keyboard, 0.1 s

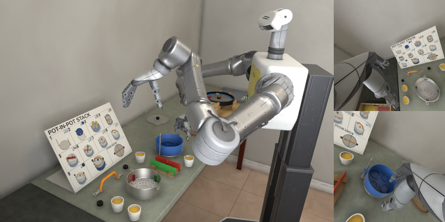R 107 695 1332, 0 100 0, -61 0 79, 43, tips 12 10 134, 16 91 135, 6 47 80, -11 43 71. L -70 375 959, 0 100 0, 99 0 -13, 104, tips 9 10 133, 25 -112 135, 6 -113 135, -11 -113 131. Base. Camera 822, 1 39 92, 100 -4 0

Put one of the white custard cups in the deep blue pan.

L> a1 B -16 1 -0.1
